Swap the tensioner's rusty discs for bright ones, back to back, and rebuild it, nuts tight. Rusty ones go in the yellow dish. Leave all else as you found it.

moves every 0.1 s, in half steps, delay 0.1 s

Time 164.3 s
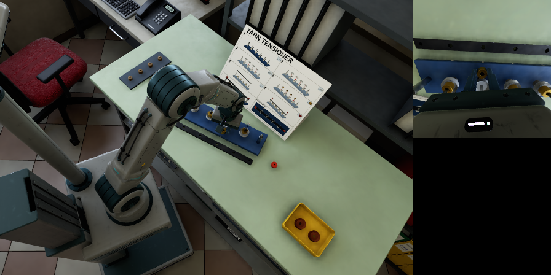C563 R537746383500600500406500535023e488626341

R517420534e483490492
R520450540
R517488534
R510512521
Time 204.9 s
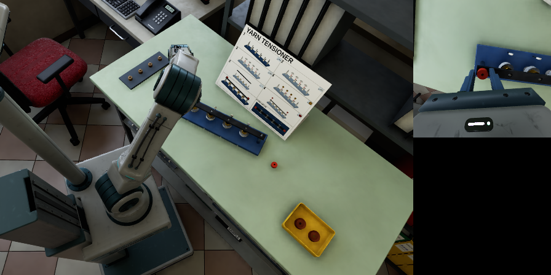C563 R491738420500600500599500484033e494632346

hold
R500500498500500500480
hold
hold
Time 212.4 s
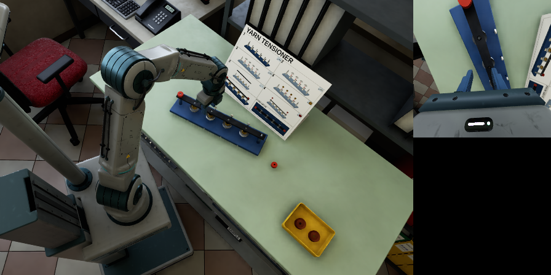C563 R524732395499600500560500580043e468623350

R586508436500432500500
R586510436500432500500
R588510436500434500500
R588508436500434500500
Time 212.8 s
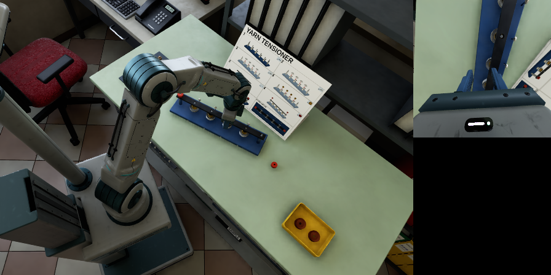C563 R543734381499600500514500599043e480625346

R588508436502434498500
R588510436502434498500
R586510436500434500500e560522481
R586514436500432500500
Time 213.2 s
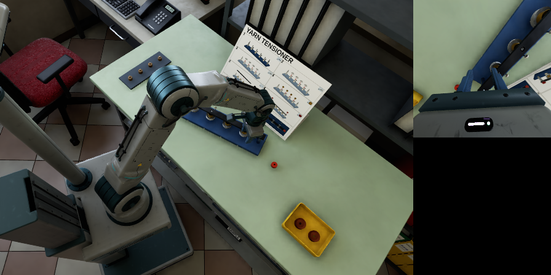C563 R562736367500600500466500594043e493629341

R586520438500432500500
R584528436500434500500
R582536439500434498500
R575542445500434498500
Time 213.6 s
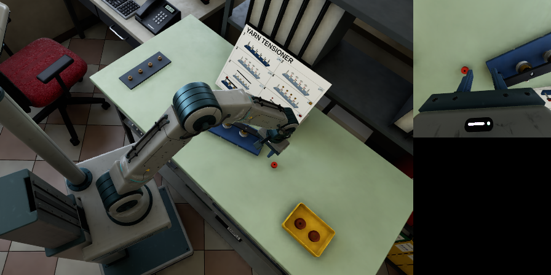C563 R579741354499600500426500567043e508636334

R556550459500440498500
R537554473500450500500
R515540487500470500500
R504522496
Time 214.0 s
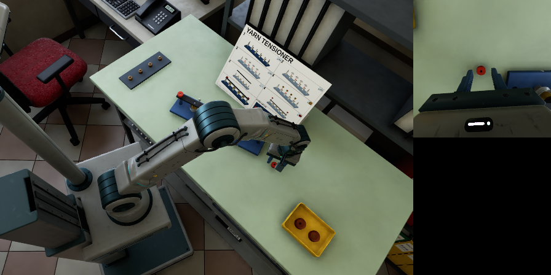C563 R588751347499600500407499537043e518644330

R500508502
hold
hold
hold
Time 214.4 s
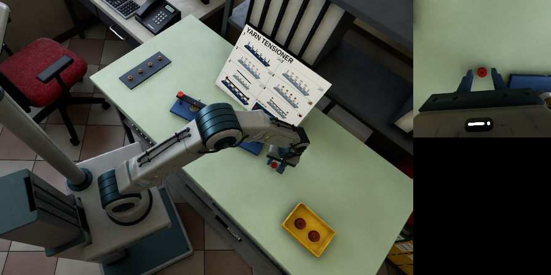C563 R588753348500600500407500536043e518645330

R501508506
R505518511500498500500
R505526509
R504524502
R500514500
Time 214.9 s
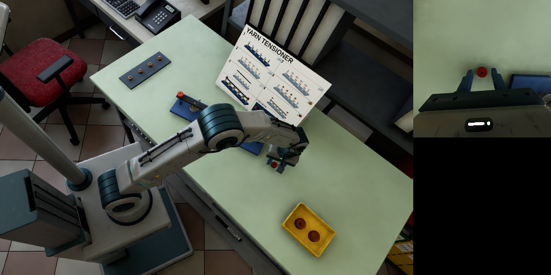C563 R589757349499600500406500535043e520648331

hold
hold
R500500500500500498477
R500500500
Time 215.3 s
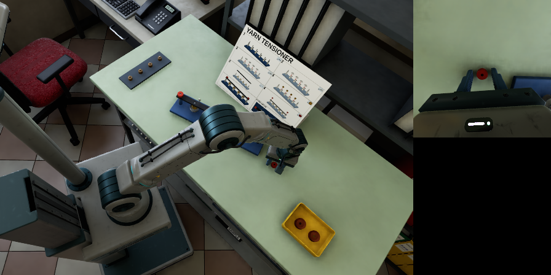C563 R589758349500600500407500535043e520648331

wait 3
R500500500500500500495
hold
hold
R500490500
R500480500500496500500
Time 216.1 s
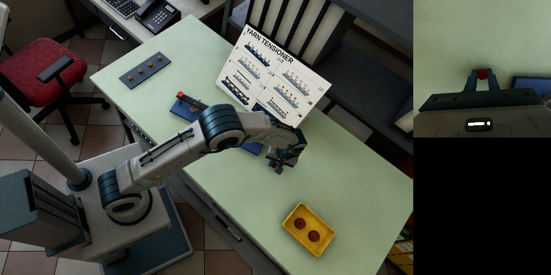C563 R589757349500600500407500535023e520647331

R500472502500478500500
R498470504500456502500
R493462513500430500500
R486456523502412500500
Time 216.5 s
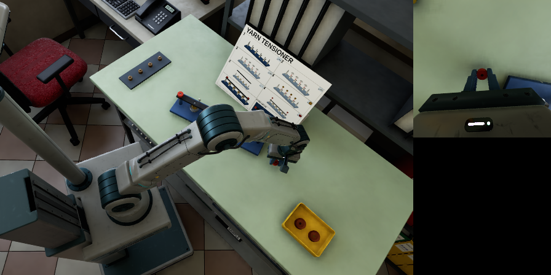C563 R589750350500600500400500505023e518644328

R479456534500402500500
R476458540500400500500
R474460542500400500500e483482492
R474460542500400500500
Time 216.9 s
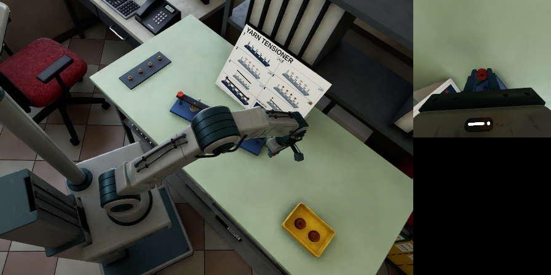C563 R584741358501600500422500437023e515640325

R474460542500398502500
R476458542500398500500
R476460542502400500500
R474462542502400500500
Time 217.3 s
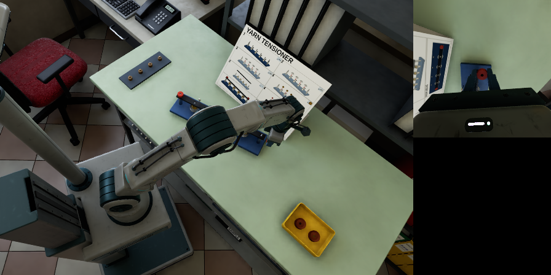C563 R578733368500600500486500401023e513637323

R479474536500400500500
R483486529500404500500
R490504517500420502500
R495518508502440502500e524518478
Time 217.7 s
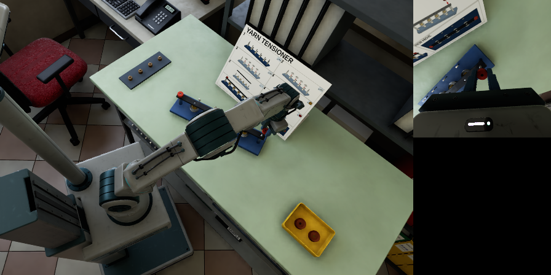C563 R575729374500600500551500414023e514637320

R498524502502468500500e524520476
R500522500e518514484
R498514502e509508495
R500506502500500500500
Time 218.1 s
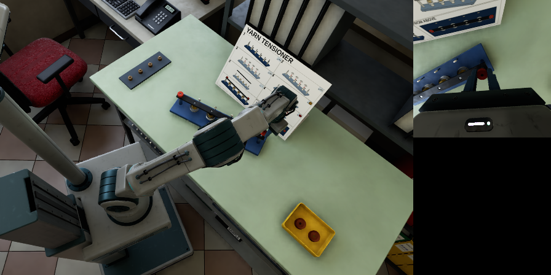C563 R575734374500600500563500422023e517641317

R500500500
hold
hold
R498502500
R498504500e507506493
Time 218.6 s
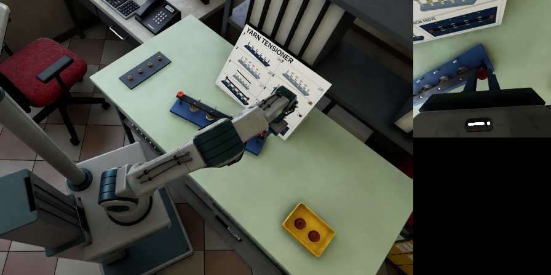C563 R574734374500600500563500423023e517641317

R500508500e511510489
R500510498e511510489
R500510500
R500508500
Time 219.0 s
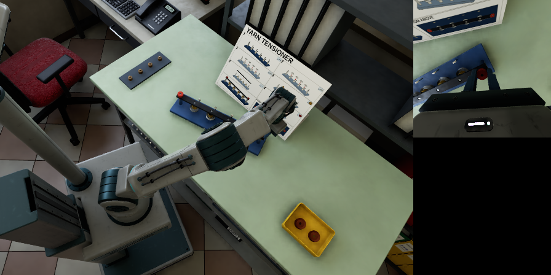C563 R574736374500600500563500422023e519642315

R500508500
R500508500
R500506500
hold
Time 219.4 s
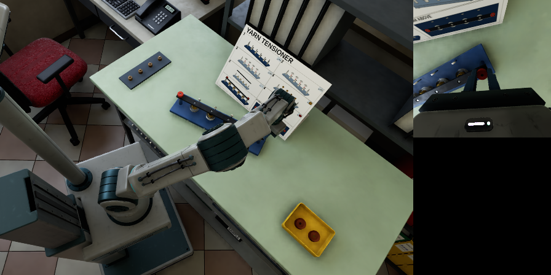C563 R574737374500600500563500423023e520643315

hold
R500500500500546500500
R500500500500592500500
R500500500500612500500
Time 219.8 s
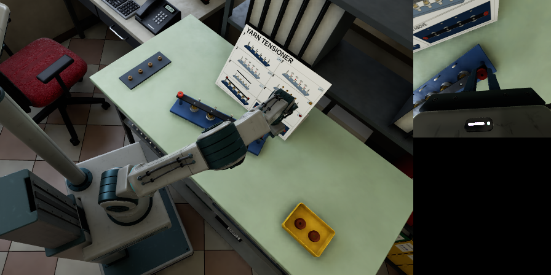C563 R574737374500600500535500406023e518642318

R500500500500614500500
R500500500498614502500
R500500500498612502500
R500500500500612500500
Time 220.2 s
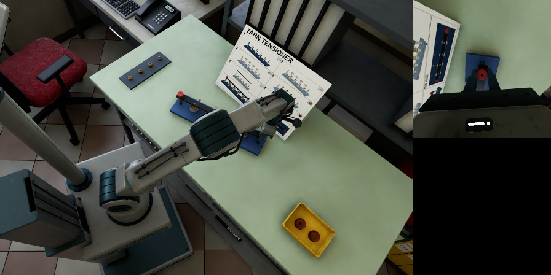C563 R574737374500600500454500411023e514639324

R500500500500614500500
R502500502498614500500
R502500502498614500500
R502500502500614500500
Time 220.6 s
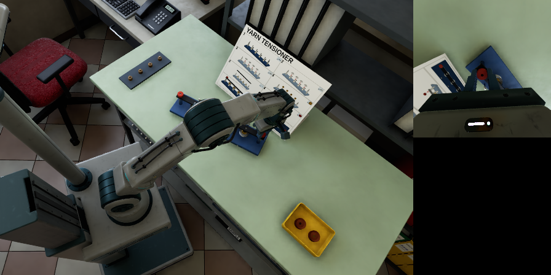C563 R574737374500600500403500475023e511637330

R502500502500614500500
R502500502500614500500
R502500502500612500500
R504500502500612500500
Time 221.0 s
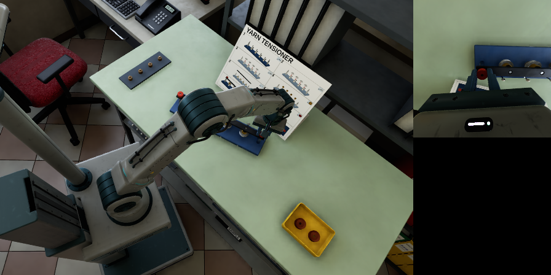C563 R574737374500600500416500555023e507636336

R504500502500614500500
R504500500500614500500
R504500500500614500500
R504500500500614500500
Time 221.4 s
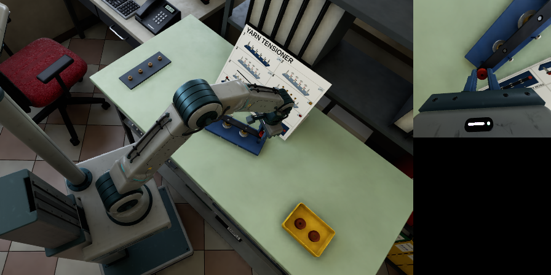C563 R574737374500600500485500599023e504637342

R504500500500614500500
R504500500500614500500
R504500500500614500500
R504500500500612500500
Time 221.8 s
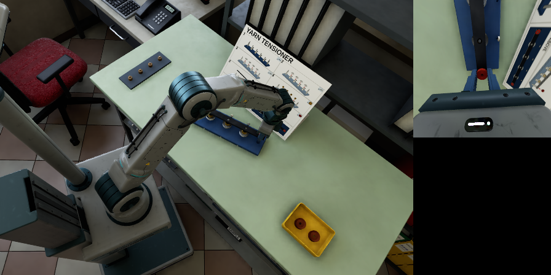C563 R574738374500600500564500577023e501638348

R504500498500612500500
R504500498500614500500
R504500498500614500500
R504500498498614500500
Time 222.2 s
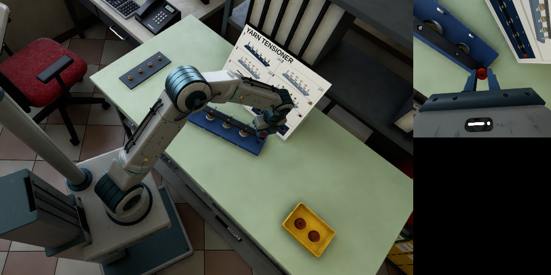C563 R574738374500600501600500505023e498640354

R504500498498614500500
R502500498500614500500
R502500498500614500500
R502500498498614500500
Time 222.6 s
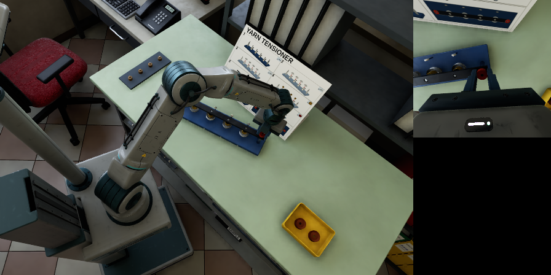C563 R574738374500600501570501429023e495643361

R502500498498606500500
R502500498500566500500
R502500498500526500510
hold
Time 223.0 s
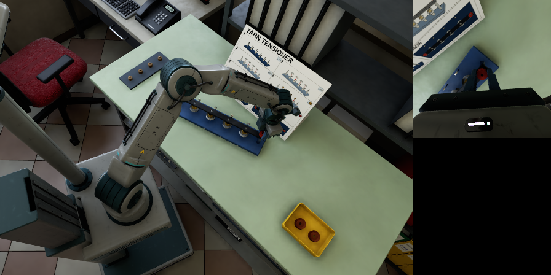C563 R574738374500600501526501403025e494645365

hold
hold
R500500500500490500500
R500500500500452500500
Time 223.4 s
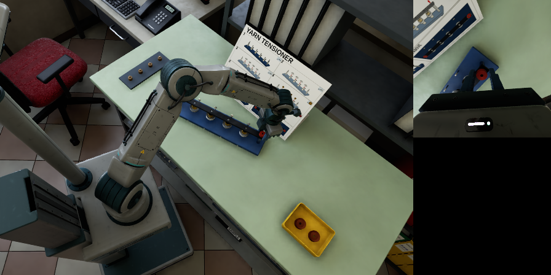C563 R574738374500600500528500404033e494645365

R500500500500412500500
R500500498500390500500
R500500498500386500500
R500500500500386500500
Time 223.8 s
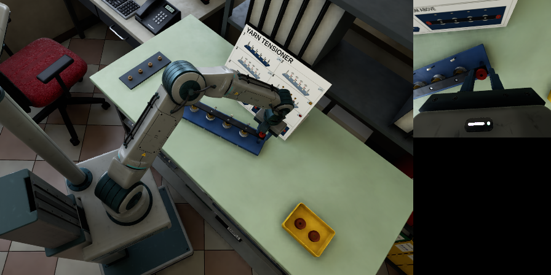C563 R575738374500600500585500447033e496642359

R498498500500388500500
R498500500500388500500
R500500500500386500500
R500500500500386500500
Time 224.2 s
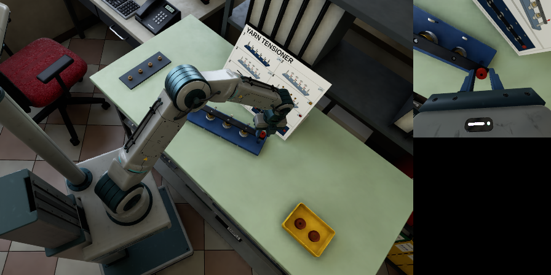C563 R574738374500600500596500528033e499639352

R500500500502386500500
R498500500500386500500
R500500500500388500500
R500500500500388502500
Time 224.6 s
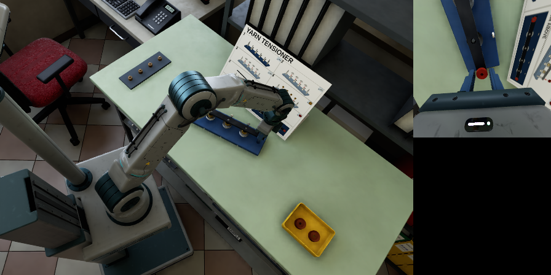C563 R574738374500600500544500590033e502637346

R500500498500386502500
R500500500500386500500
R498498500502386500500
R498498500500388500500
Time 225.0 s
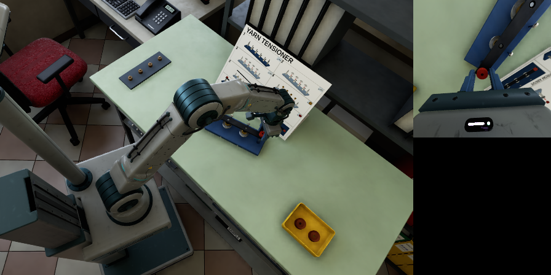C563 R574738374500600500462500592033e506637339

R500500498500388500500
R500502500500386500500
R500500500500386500500
R500500500500386500500
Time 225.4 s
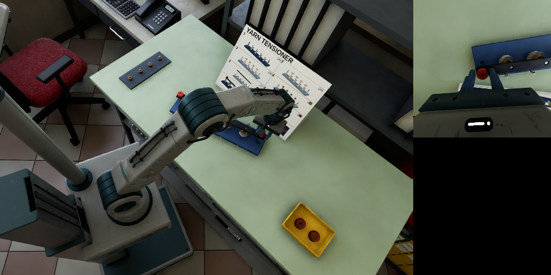C563 R574738374500600500406500534033e509637333

R500500500502388500500e512502477
R500500500502388500500
R498500500500386500500
R500500500500386500500
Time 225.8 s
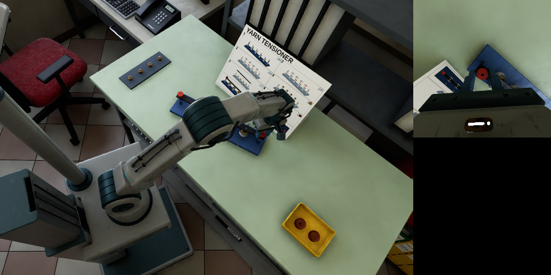C563 R574738374500600500412500453033e512638328

R500500500500386500500
R500500500500386500500
R500500500502388500500
R500500500502388500500
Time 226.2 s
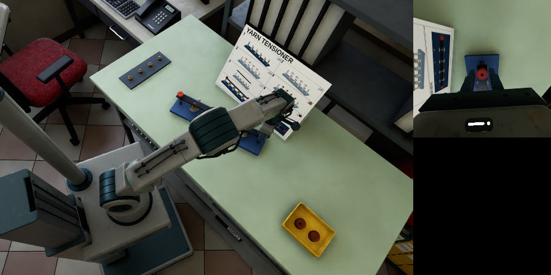C563 R574738374500600500476500403033e516640322

R500500498502386500500
R498500500500386500500
R500500500500394500500
R500500500502434500500
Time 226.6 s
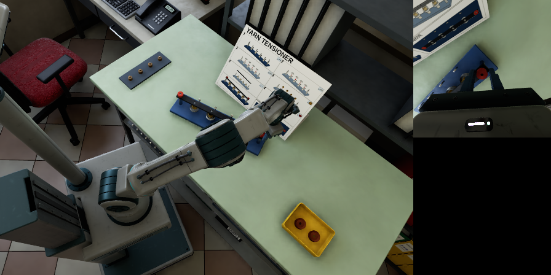C563 R574738374500600500555500416033e520643316

R500500500502476500500
hold
R500500502500500500486
R500500500
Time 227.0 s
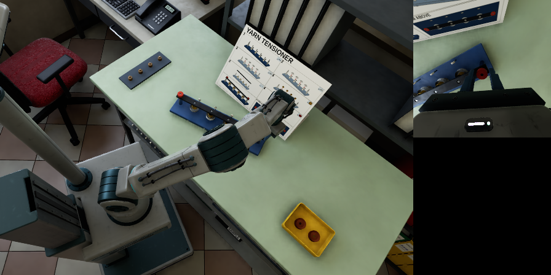C563 R574738374500600500564500423025e520643315

hold
hold
R500500500500500500493
R500500500500500500504
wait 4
R500500500500546500500
R500500500500594500500
R500500500498614500500
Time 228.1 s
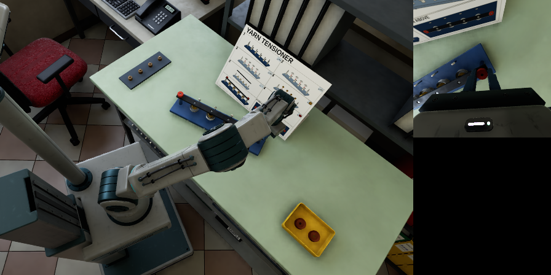C563 R574738374500600501545501411024e519642317

R500500500498614500500
R500500500498612500500
R500500498498612500500
R500500498498614500500
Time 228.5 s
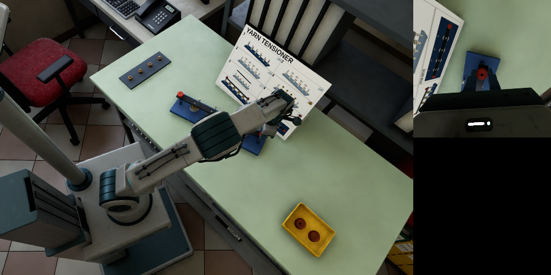C563 R574738374500600501464501407024e514639323

R500500498498614502500
R500500498498614502500
R500500498498614502500
R500500498498614500500
